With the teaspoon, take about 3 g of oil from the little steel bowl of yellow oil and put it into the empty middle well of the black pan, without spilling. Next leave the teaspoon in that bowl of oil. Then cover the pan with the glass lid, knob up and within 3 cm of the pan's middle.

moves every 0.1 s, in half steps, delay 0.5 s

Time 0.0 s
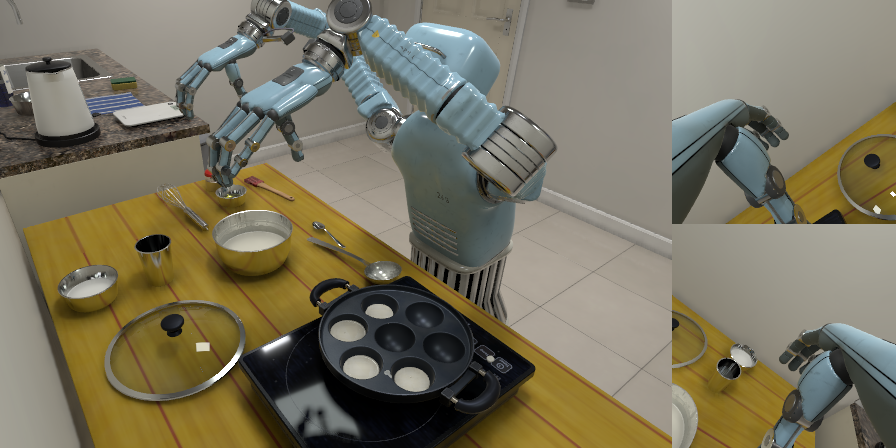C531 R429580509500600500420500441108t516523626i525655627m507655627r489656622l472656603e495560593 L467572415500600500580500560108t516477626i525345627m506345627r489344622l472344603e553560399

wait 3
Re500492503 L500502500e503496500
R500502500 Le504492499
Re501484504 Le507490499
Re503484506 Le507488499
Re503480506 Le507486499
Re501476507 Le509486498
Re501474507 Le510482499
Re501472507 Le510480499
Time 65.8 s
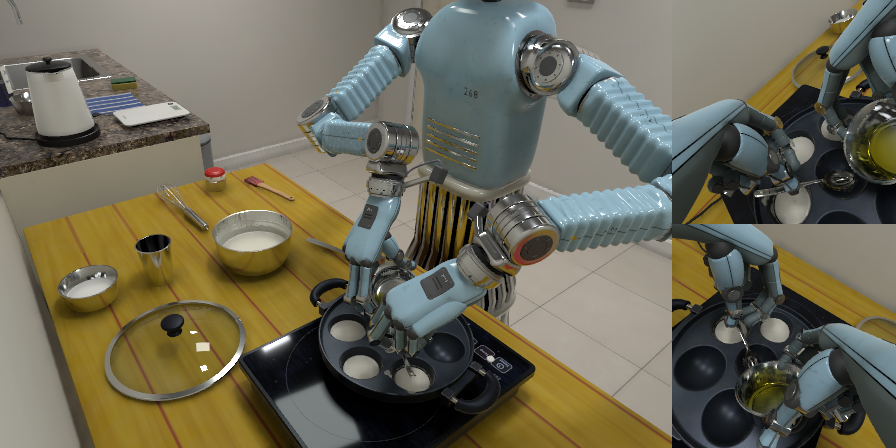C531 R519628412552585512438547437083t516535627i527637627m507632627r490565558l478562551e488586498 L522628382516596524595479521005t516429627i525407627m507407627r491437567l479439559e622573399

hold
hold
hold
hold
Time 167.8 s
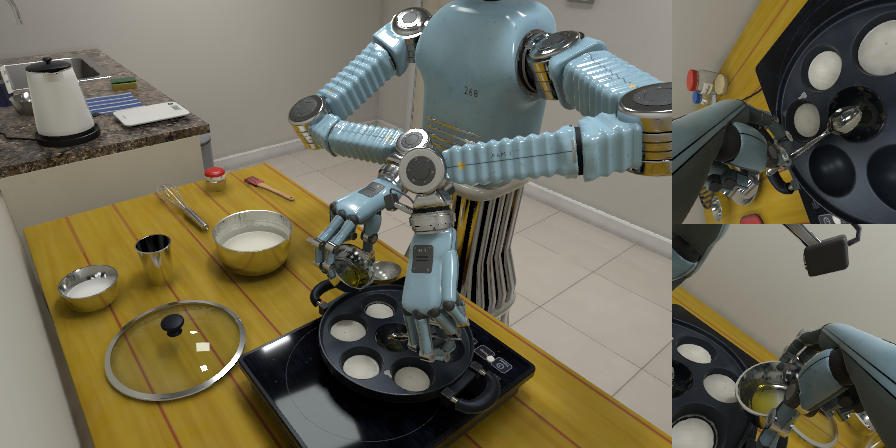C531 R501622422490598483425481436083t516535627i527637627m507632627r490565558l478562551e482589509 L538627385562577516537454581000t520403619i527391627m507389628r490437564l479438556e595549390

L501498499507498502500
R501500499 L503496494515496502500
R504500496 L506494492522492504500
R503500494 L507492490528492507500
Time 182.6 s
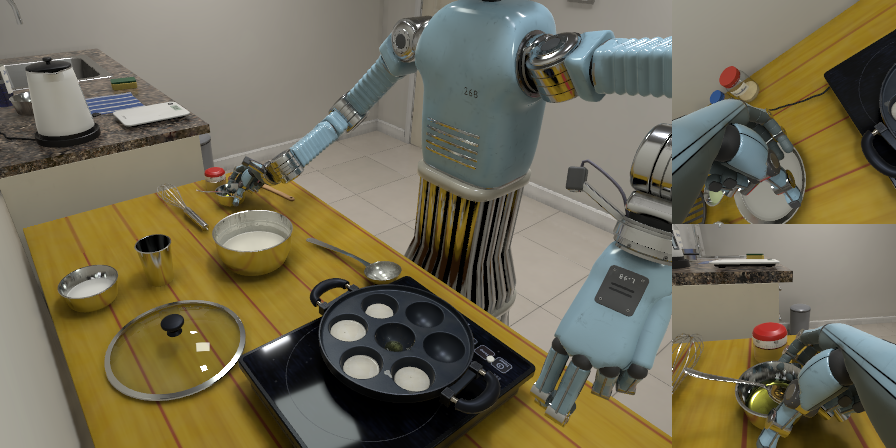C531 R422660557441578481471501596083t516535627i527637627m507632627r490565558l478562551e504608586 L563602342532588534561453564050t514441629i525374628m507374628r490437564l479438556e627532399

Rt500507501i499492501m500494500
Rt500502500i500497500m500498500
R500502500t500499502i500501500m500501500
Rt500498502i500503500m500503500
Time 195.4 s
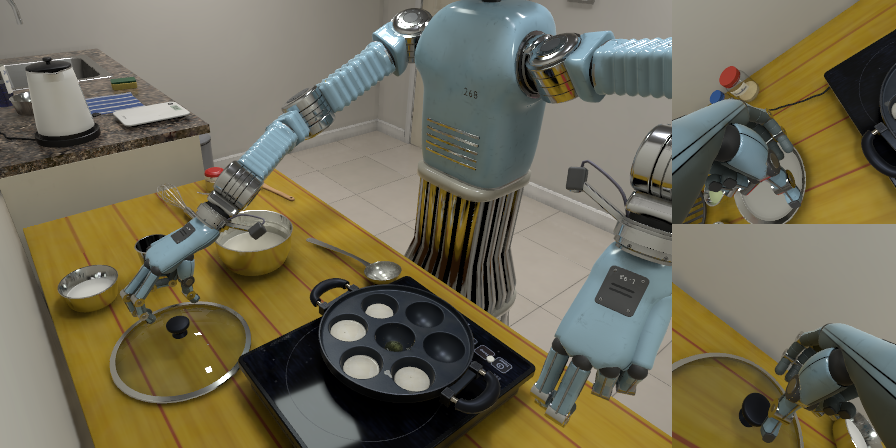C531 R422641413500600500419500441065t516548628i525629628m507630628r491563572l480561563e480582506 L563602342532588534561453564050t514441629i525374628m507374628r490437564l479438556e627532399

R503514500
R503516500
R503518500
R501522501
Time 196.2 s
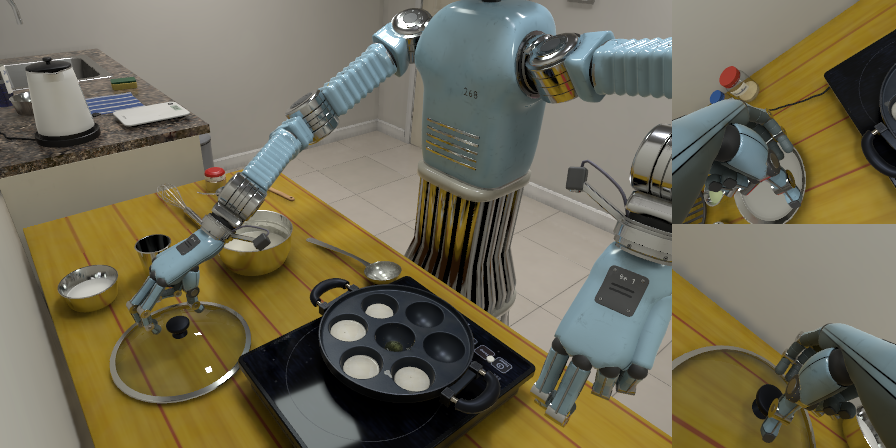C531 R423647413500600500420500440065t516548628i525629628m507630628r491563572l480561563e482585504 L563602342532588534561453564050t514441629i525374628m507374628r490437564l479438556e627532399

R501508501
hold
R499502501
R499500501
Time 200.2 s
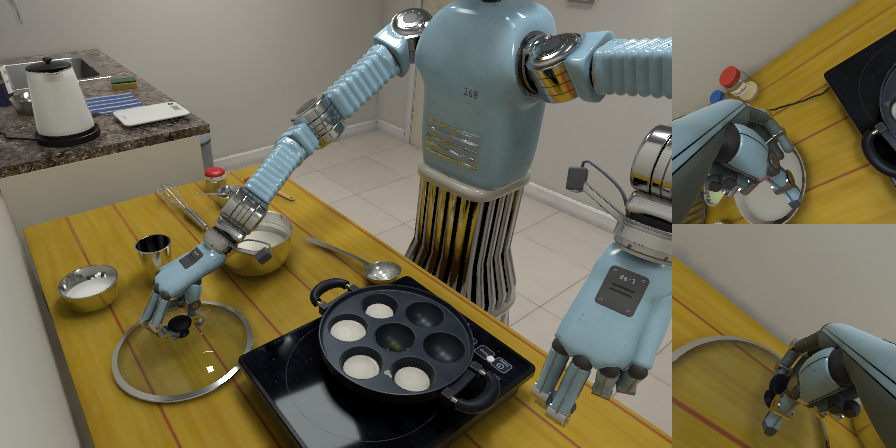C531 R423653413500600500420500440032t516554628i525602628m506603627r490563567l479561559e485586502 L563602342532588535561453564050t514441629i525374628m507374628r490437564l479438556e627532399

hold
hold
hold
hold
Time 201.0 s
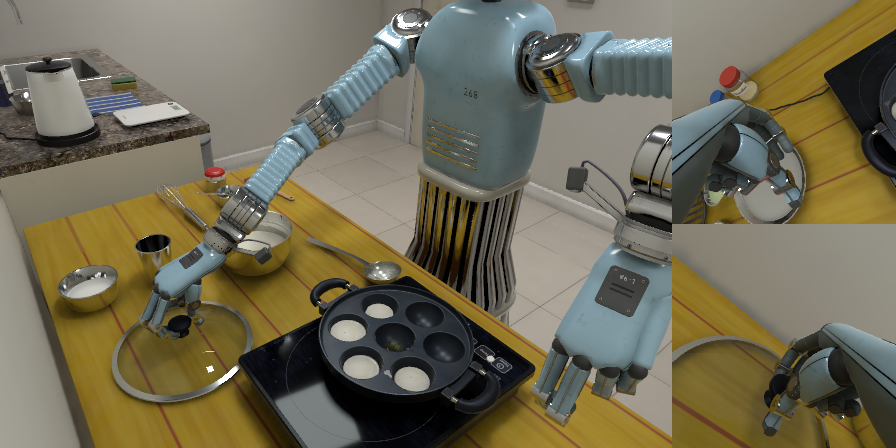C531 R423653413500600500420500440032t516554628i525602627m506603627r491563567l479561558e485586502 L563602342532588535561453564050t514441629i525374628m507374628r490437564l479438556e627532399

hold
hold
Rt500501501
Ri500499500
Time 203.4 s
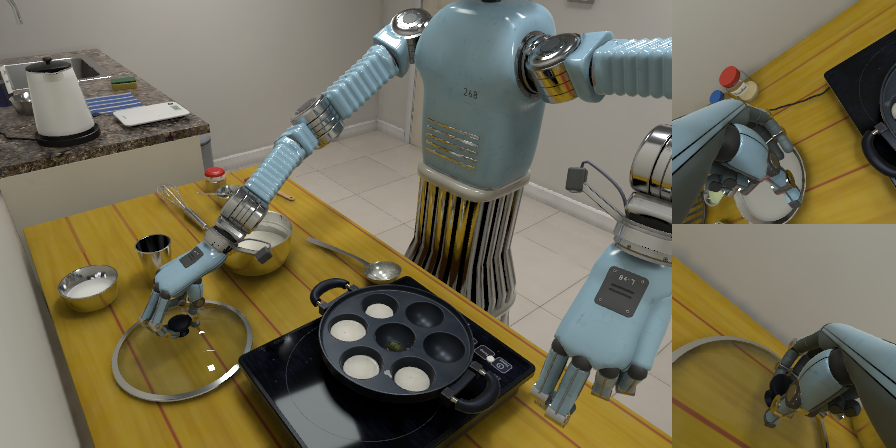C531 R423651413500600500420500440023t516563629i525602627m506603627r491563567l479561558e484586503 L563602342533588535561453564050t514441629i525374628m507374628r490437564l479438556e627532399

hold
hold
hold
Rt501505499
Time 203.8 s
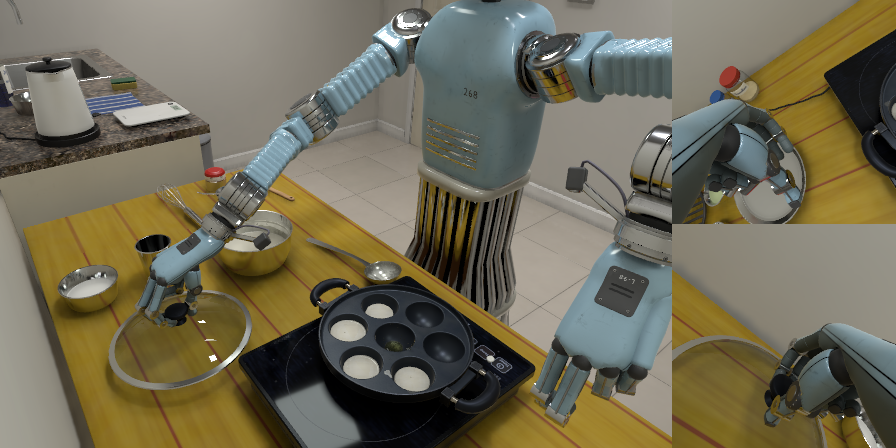C531 R423644413500600500420500440023t516563629i525602627m506603627r491563567l479561558e481584506 L563602342533588535561453564050t514441629i525374628m507374628r490437564l479438556e627532399

hold
hold
Rt500504500
hold
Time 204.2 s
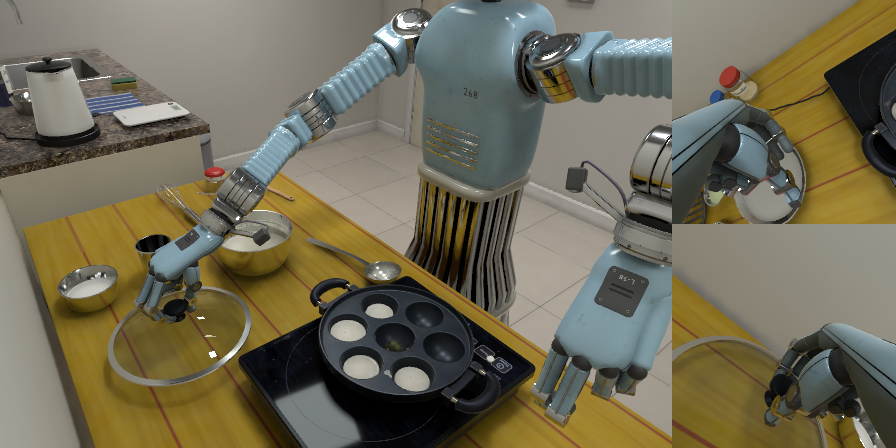C531 R423643413500600500420500440023t516563629i525602627m506603627r491563567l479561558e481584506 L563602342533588535561453564050t514441629i525374628m507374628r490437564l479438556e627532399

hold
hold
hold
hold
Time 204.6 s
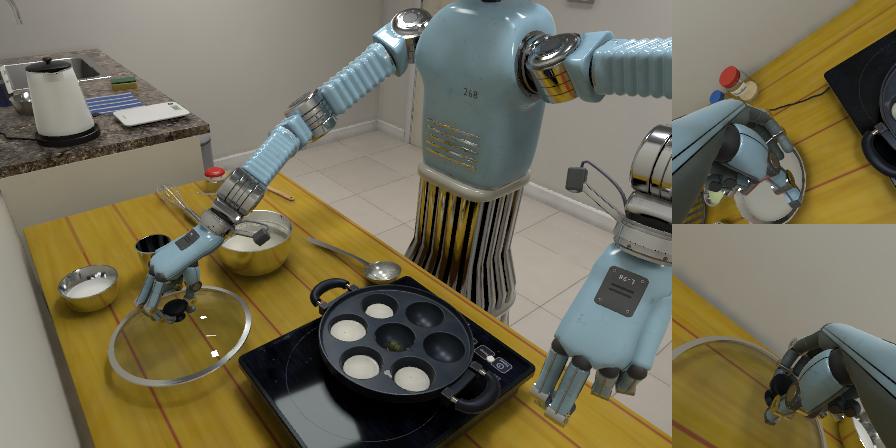C531 R423643413500600500420500440022t517564629i525602627m506603627r491563567l479561558e481584506 L563602342533588535561453564050t514441629i525374628m507374628r490437564l479438556e627532399

R501486501
R503476500
R503460500e485484511
R506448500e481480512
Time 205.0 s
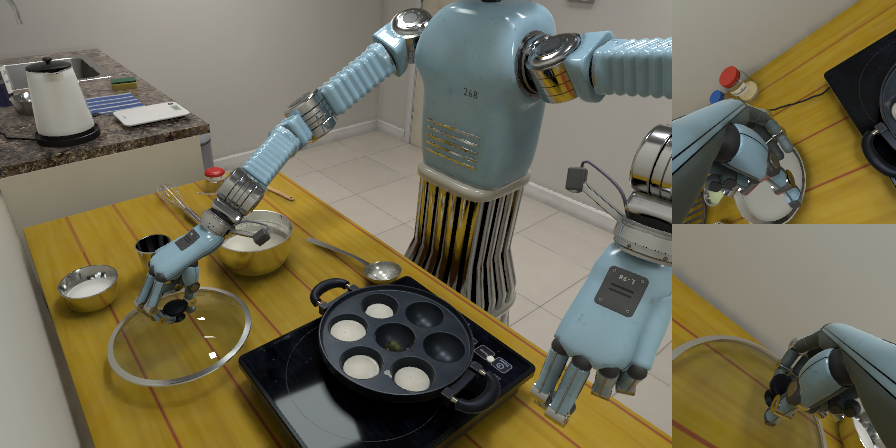C531 R423643413500600500420500440022t516564630i525602627m506603627r491563567l479561558e481584506 L563602342533588535561453564050t514441629i525374628m507374628r490437564l479438556e627532399

R513440499e482482513
R523440498500498500500e485486514
R536442494499496501500e487488515
R548446494499496501500e491492511
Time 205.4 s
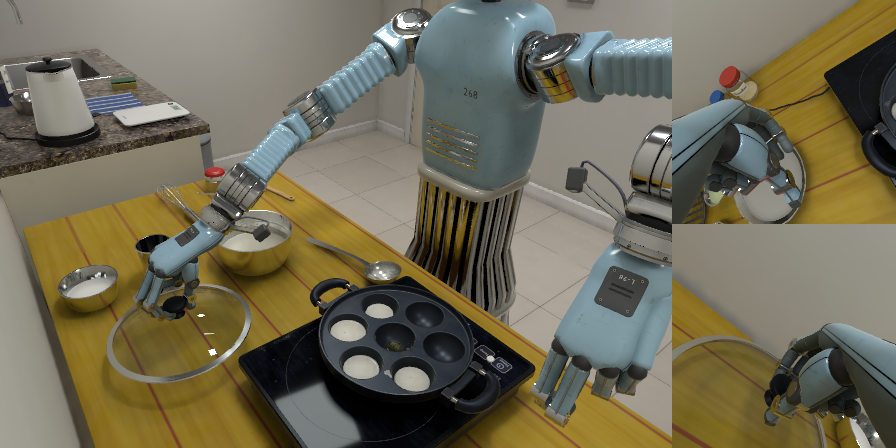C531 R424639413500600500420500440022t516564630i525602627m506603627r491563567l479561558e479583507 L563602342533588535561453564050t514441629i525374628m507374628r490437564l479438556e627532399

R560450491500496503500e494494505
R568454489500494503500e496496501
R576462488500492503500e500500497
R580470486500492500500e505502493
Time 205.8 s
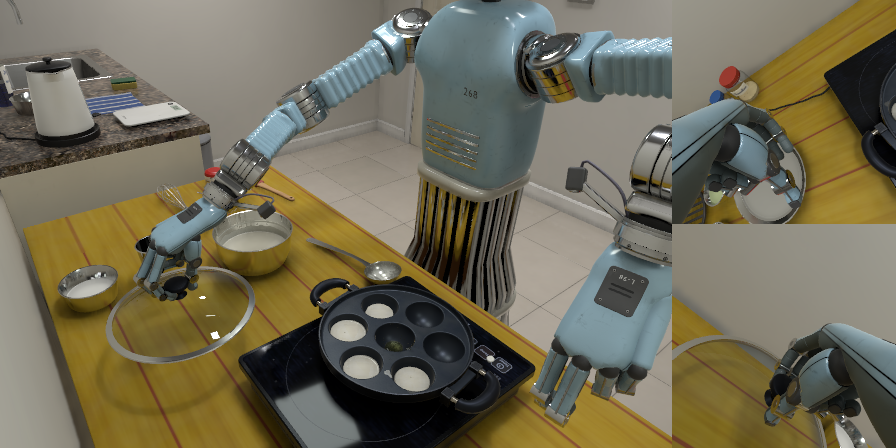C531 R428626412499600499421499439022t516564630i525602627m506603627r491563567l479561558e476580510 L563602342533588535561453564050t514441629i525374628m507374628r490437564l479438556e627532399

R585480487500490500500e509504489
R590488485500490500500e512508486
R593494485500490500500e515510481
R596498483501490499500e518510478
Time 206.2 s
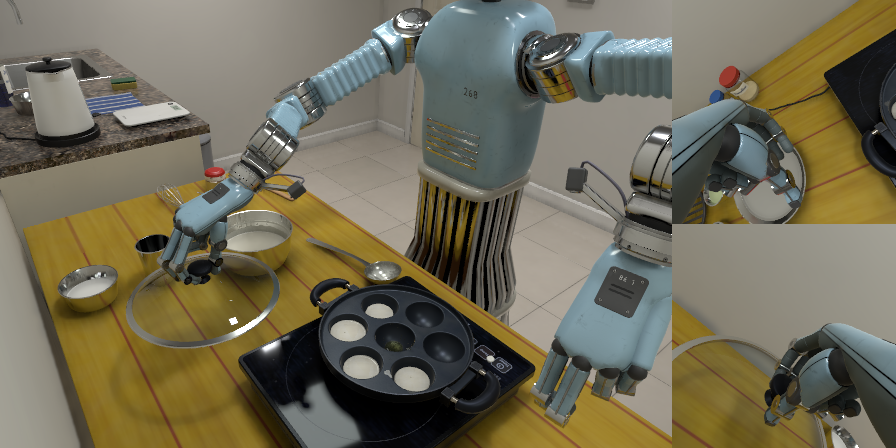C531 R445616409496600499424496435022t516564630i525602627m506603627r491563567l479561558e475579511 L563602342533588535561452564050t514441629i525374628m507374628r490437564l479438556e627532399

R594498484501490499500e521510475
R595496486500490500500e524510476
R595496486500488500500e527508473
R594496484501488499500e527506470
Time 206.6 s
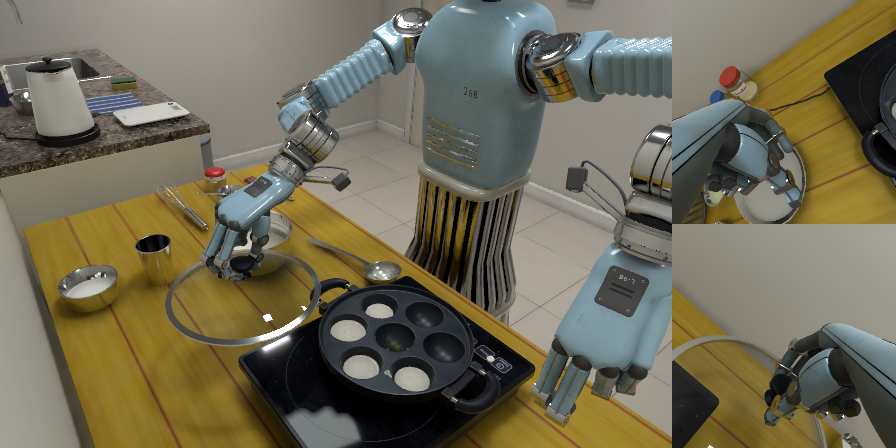C531 R462615406496600498428496431022t516564630i525602627m506603627r491563567l479561558e478581508 L563602342533588535561452564050t514441629i525374628m507374628r490437564l479438556e627532399

R594498484501490499500e530506467
R594498484500490500500e532506467
R590498485499490499500e534504469
R584502488499492499500e534504469
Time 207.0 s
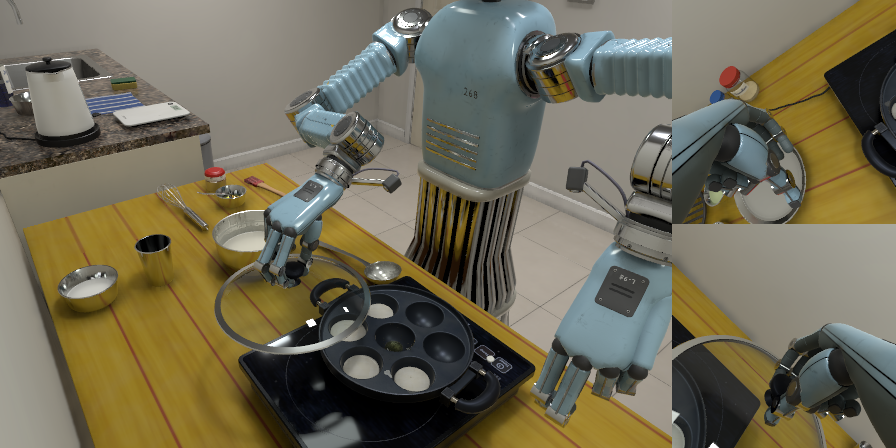C531 R483615403496600498434496425022t516564630i525602627m506603627r491563567l479561558e483584503 L563602342532588535561453564050t514441629i525374628m507374628r490437564l479438556e627532399

R571508489500494500500
R560516491
R546518493500498500500
R533520497
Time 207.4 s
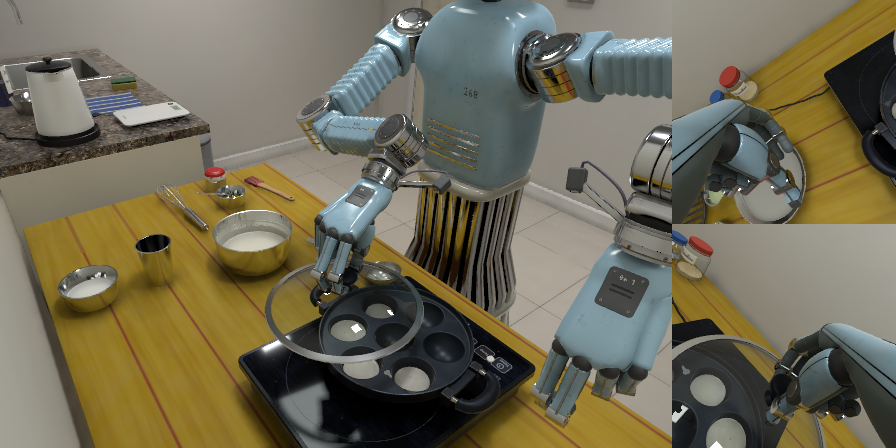C531 R506615399497600498440496420022t516564630i525602627m506603627r491563567l479561558e490585496 L563602342532588534561453564050t514441629i525374628m507374628r490437564l479438556e627532399

R520520498
R511520500
R506516500
R501512501
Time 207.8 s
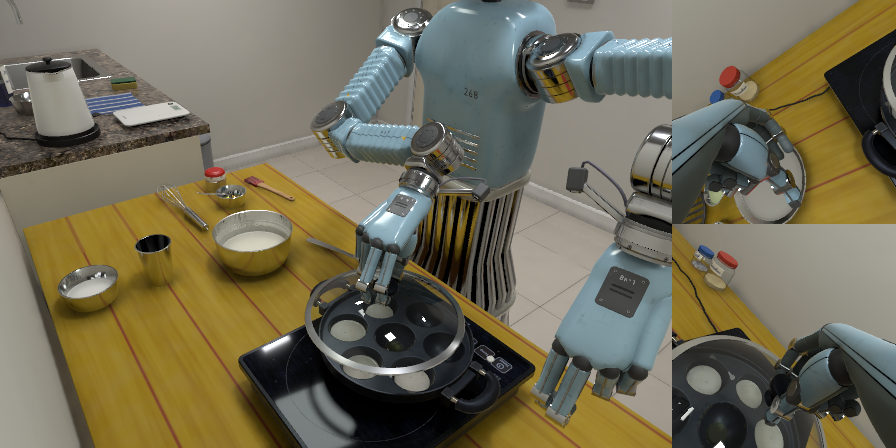C531 R517619397496600498442496419022t516564630i525602627m506603627r491563567l479561558e498587491 L563602342532588535561453564050t514441629i525374628m507374628r490437564l479438556e627532399

R499508501
R499506501
hold
hold
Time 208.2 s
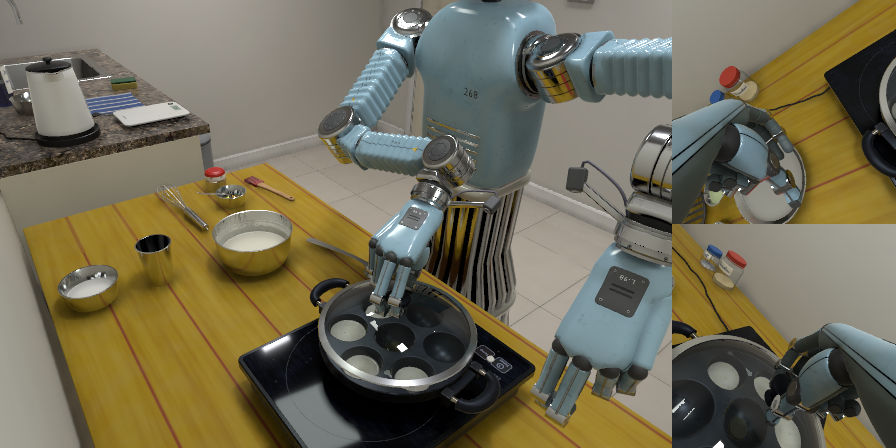C531 R520624396496600498442496419022t516564630i525602627m506603627r491563567l479561558e500589490 L563602342532588535561453564050t514441629i525374628m507374628r490437564l479438556e627532399

hold
hold
hold
R500494503
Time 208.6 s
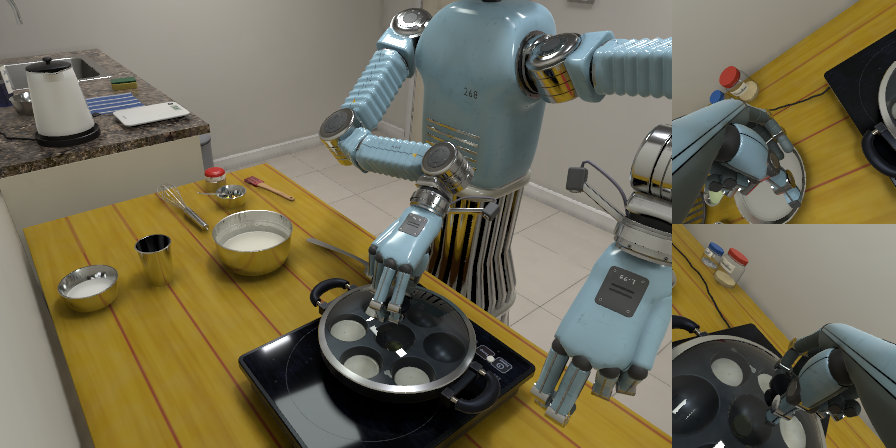C531 R520626396496600498442496419022t516564630i525602627m506603627r491563567l479561558e501590491 L563602342532588535561453564050t514441629i525374628m507374628r490437564l479438556e627532399

hold
hold
R500496503
hold
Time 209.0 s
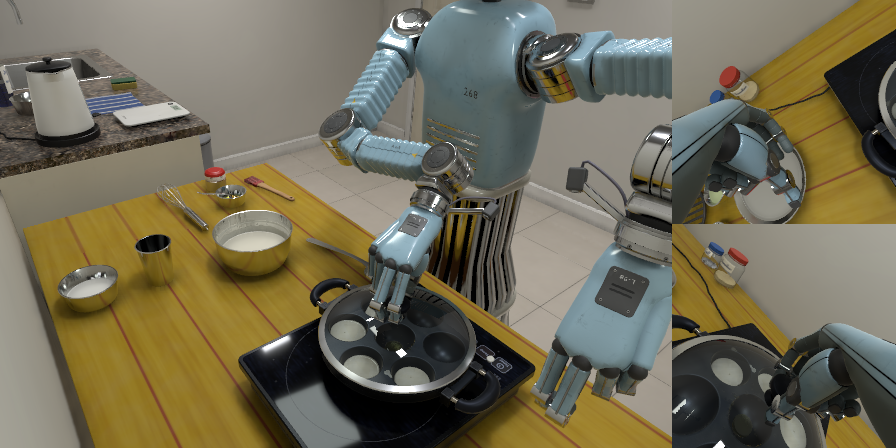C531 R520626396497600498442496418022t516564630i525602627m506603627r491563567l479561558e500590491 L563602342532588535561453564050t514441629i525374628m507374628r490437564l479438556e627532399

hold
R501500501
R501502501
R501502501
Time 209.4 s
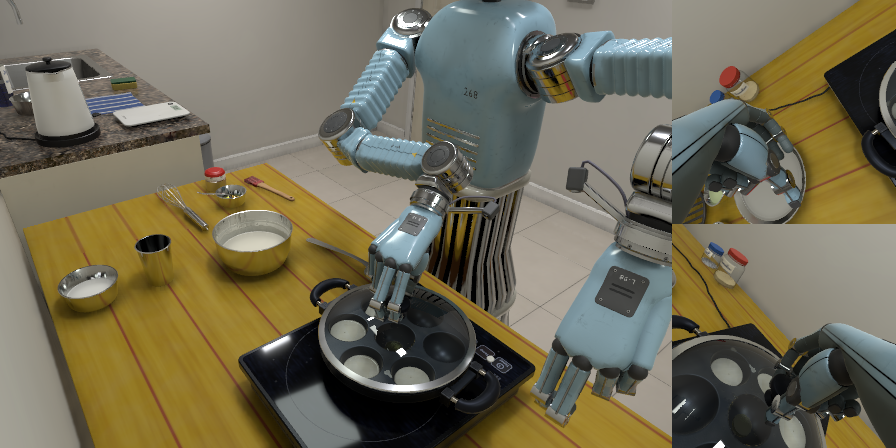C531 R520626396497600498442496418022t516564630i525602627m506603627r491563567l479561558e500590491 L563602342532588535561453564050t514441629i525374628m507374628r490437564l479438556e627532399

R499502501
hold
hold
Rt499494500i500506500m500506500
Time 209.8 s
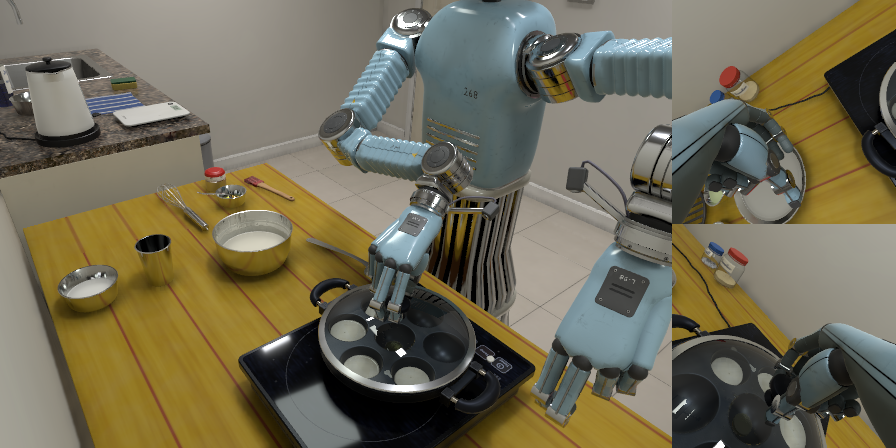C531 R520626396497600498442496419022t516564630i525602627m506603627r491563567l479561558e500591491 L563602342532588535561453564050t514441629i525374628m507374628r490437564l479438556e627532399

Rt498489500i499508501m500508502
Rt498486500i499508501m499508502
R501502501t498489501i499508501m499508502
R501502501t499489500i499508501m500508502
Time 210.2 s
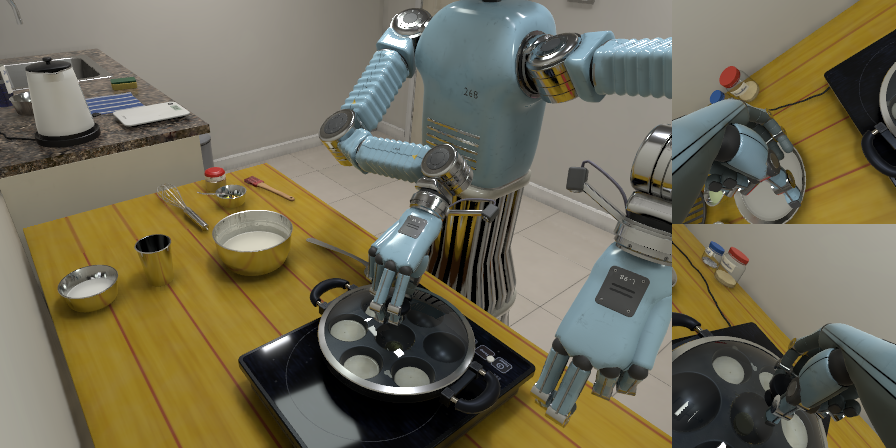C531 R520627396496600498442496418022t516564630i525602627m506603627r491563567l479561558e501591491 L563602342532588535561453564050t514441629i525374628m507374628r490437564l479438556e627532399

Rt499489499i499509500m500508501
Rt499489499i500509500m501507500
Rt499489498i501509500m500506499
Rt499489498i501509500m500506499
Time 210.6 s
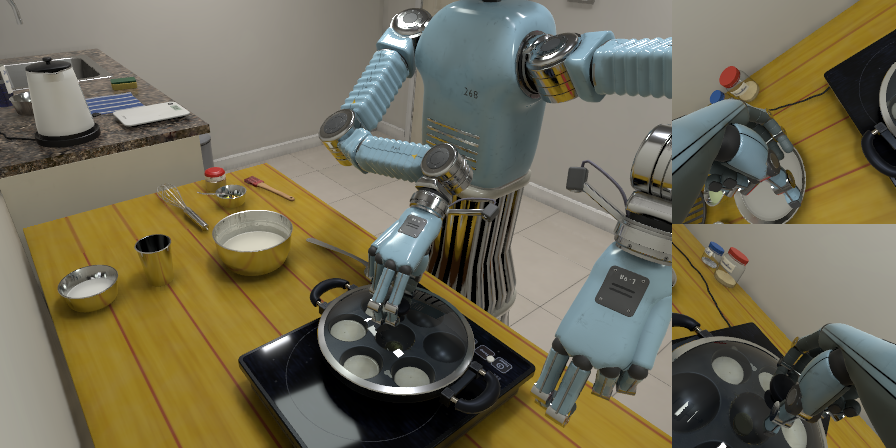C531 R520627396497600498442496419048t514549630i524613629m506614629r491563567l479561558e501591491 L563602342532588535561453564050t514441629i525374628m507374628r490437564l479438556e627532399

Rt499491498i501508499m500506499
Rt499492498i500507499m500506499
Ri500506499m500506499
Rm500506499
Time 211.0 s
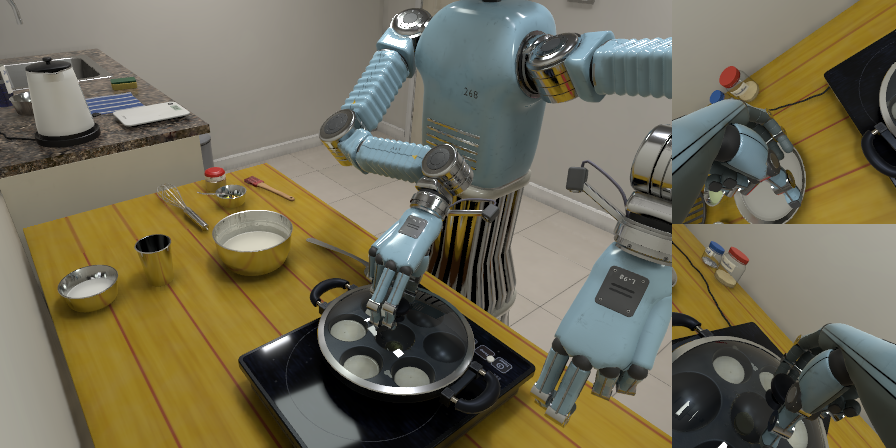C531 R520627396497600498442496419072t512535629i524625629m506623630r491563567l479561558e501591491 L563602342532588535561453564050t514441629i525374628m507374628r490437564l479438556e627532399

R499494501m500505499
R499486501
R500474500
R499464501e490480493
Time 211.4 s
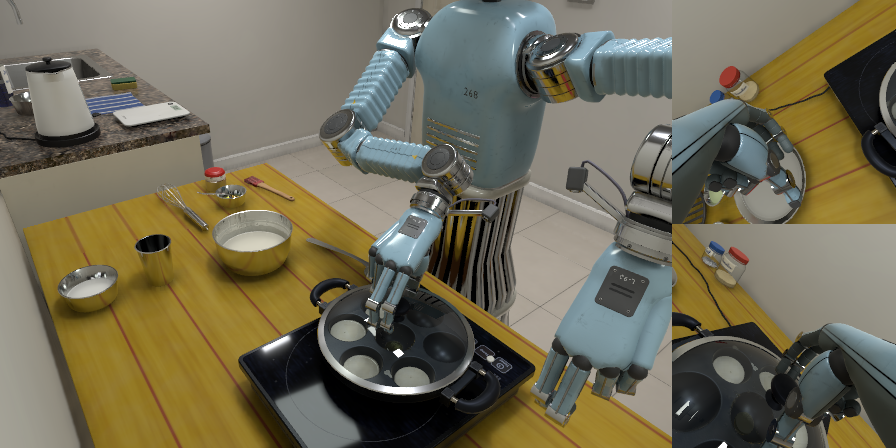C531 R520627396497600498442496419090t511526627i525634628m506631628r491563567l479561558e501591491 L563602342532588535561453564050t514441629i525374628m507374628r490437564l479438556e627532399

R490460509500502500500
R476458522500504500500
R460462534501508499500
R444468546501512499500
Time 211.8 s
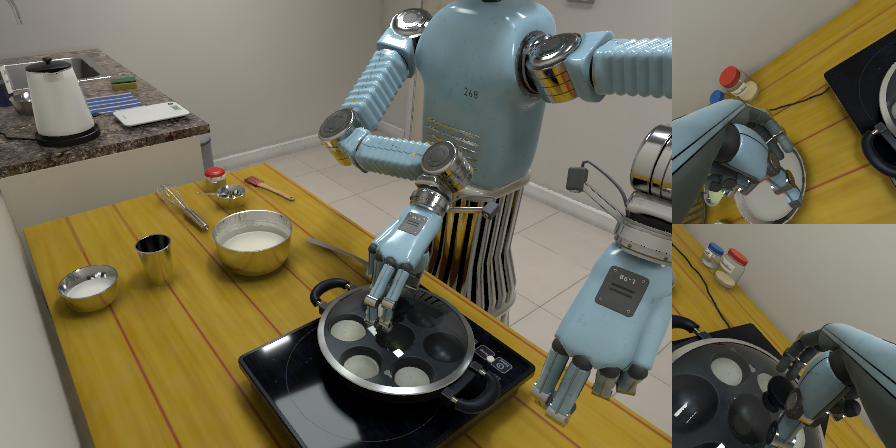C531 R520623396497600498442496418093t511525626i525635628m506635627r491563567l479561558e500590491 L563602342532588535561453564050t514441629i525374628m507374628r490437564l479438556e627532399

R435472554500512497500
R431472558500512497500e453494543
R430470559501514499500
R428470561501514499500
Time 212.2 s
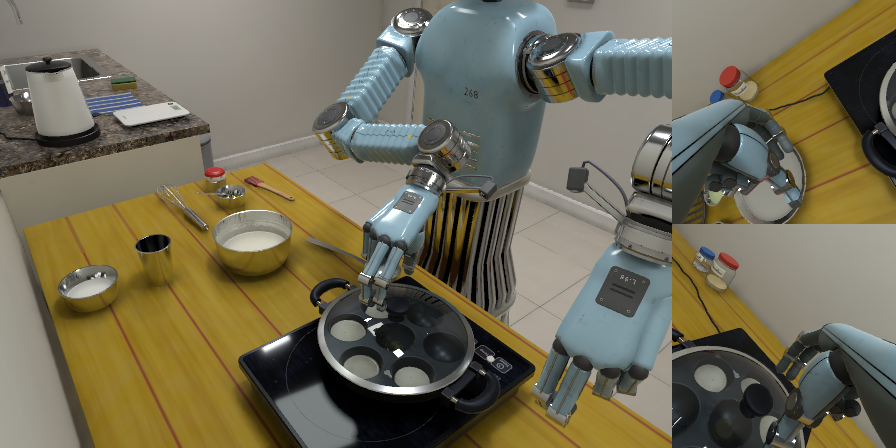C531 R515615401497600498439497421093t511525626i525635628m506635627r491563567l479561558e495587492 L563602342532588535561453564050t514441629i525374628m507374628r490437564l479438556e627532399

R428472561501514499500
R430474559503514497500
R433474557503514497500e467486544
R440476553503512500500e470484541
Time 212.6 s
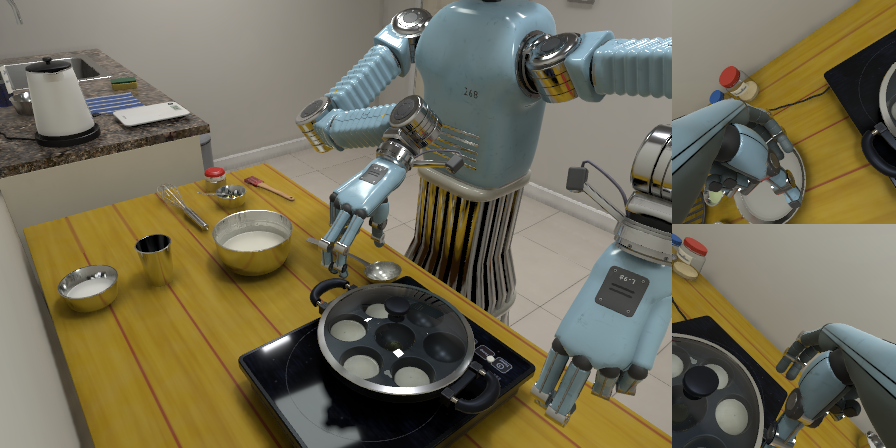C531 R499608415499600498431498428093t511525626i525635628m506635627r491563567l479561558e485586502 L563602342532588535561453564050t514441629i525374628m507374628r490437564l479438556e627532399

R456480538501510501500e479490530
R472488523
R485494511501502499500
hold
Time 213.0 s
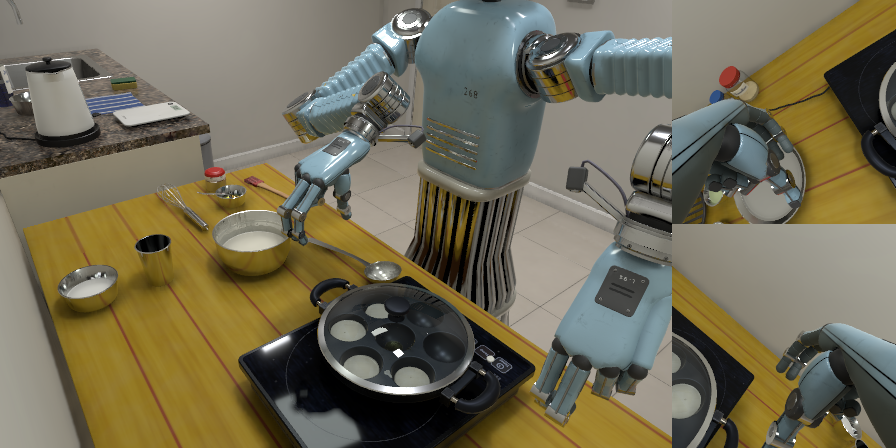C531 R485603426500600499425500434093t511525626i525635628m506635627r491563567l479561558e478585513 L563602342532588535561453564050t514441629i525374628m507374628r490437564l479438556e627532399

hold
hold
hold
R501500501
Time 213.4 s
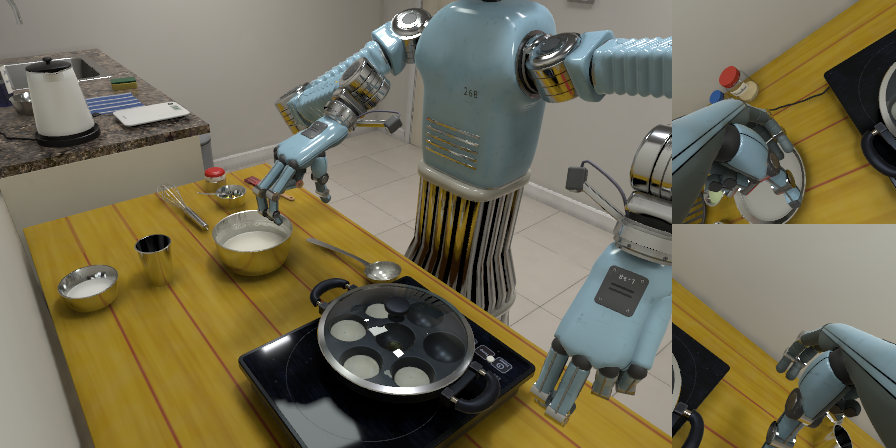C531 R478600432501600500422500437093t511525626i525635628m506635627r491563567l479561558e474583518 L563602342532588535561453564050t514441629i525374628m507374628r490437564l479438556e627532399

hold
hold
hold
hold
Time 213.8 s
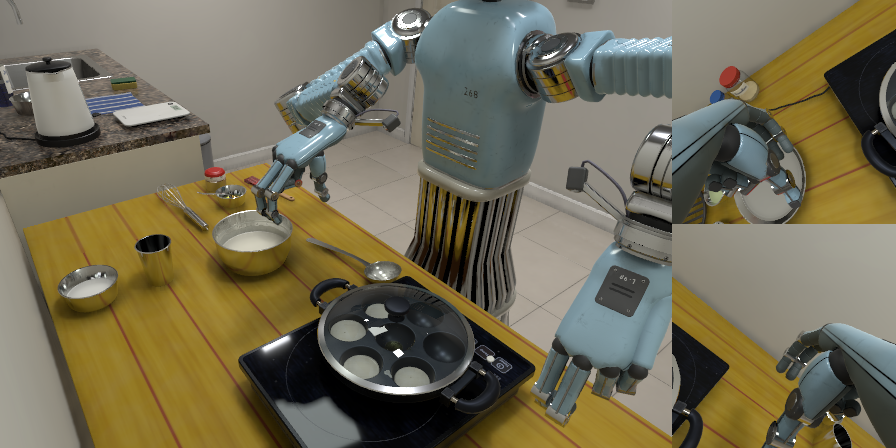C531 R478600432500600500422500438093t511525626i525635628m506635627r491563567l479561558e474583517 L563602342532588535561453564050t514441629i525374628m507374628r490437564l479438556e627532399

hold
hold
hold
hold
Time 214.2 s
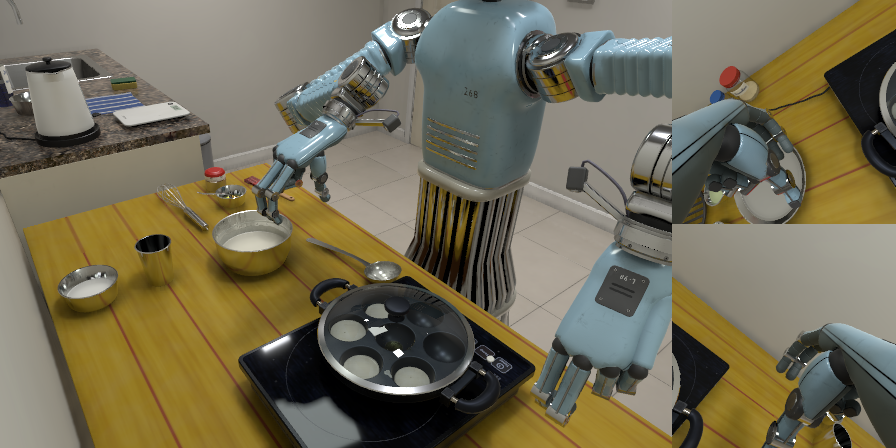C531 R478600432500600500422500438093t511525626i525635628m506635627r491563567l479561558e474583517 L563602342532588535561453564050t514441629i525374628m507374628r490437564l479438556e627532399

hold
hold
hold
hold
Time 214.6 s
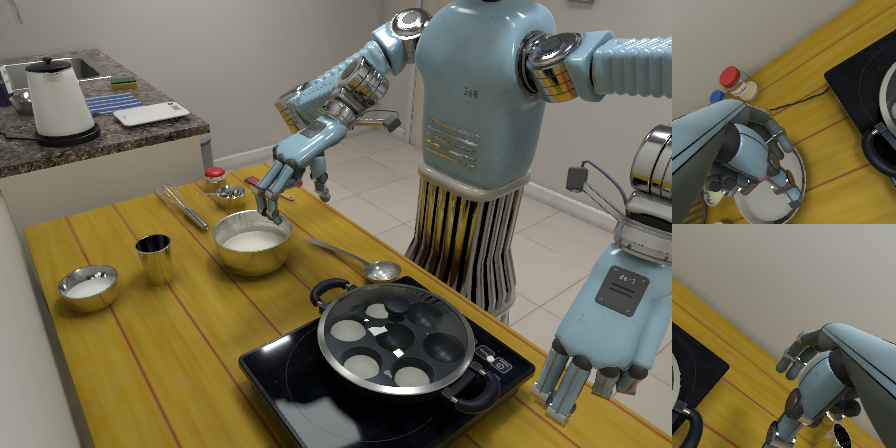C531 R478600432500600500422500438093t511525626i525635628m506635627r491563567l479561558e474583517 L563602342532588535561453564050t514441629i525374628m507374628r490437564l479438556e627532399

hold
hold
hold
hold
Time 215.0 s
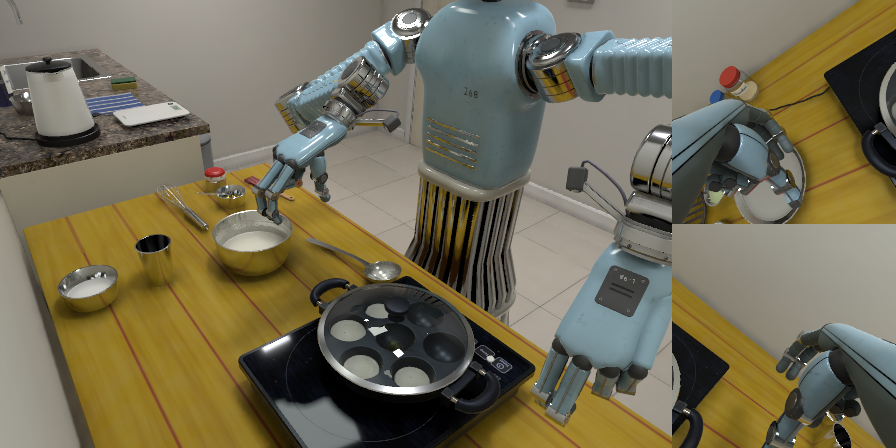C531 R478600432500600500422500438093t511525626i525635628m506635627r491563567l479561558e474583517 L563602342532588535561453564050t514441629i525374628m507374628r490437564l479438556e627532399

done
